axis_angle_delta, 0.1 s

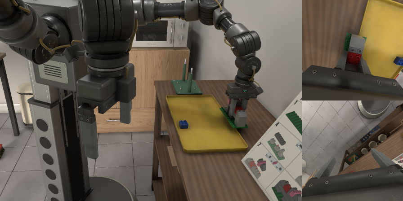R 430 -467 322, 0 0 -100, 0 100 0, 110. L 626 195 73, -1 0 -100, -88 -48 1, 31. Base. Camera 646 -823 603, -32 83 -46, 92 38 4

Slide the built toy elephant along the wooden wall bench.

right position: -0.1 -0.1 0.0
left position: 3.2 3.0 -1.3; rotation: 0.54 -0.84 -0.03 0.6; gripper: 0.0
base: 0.0 0.0 0.0
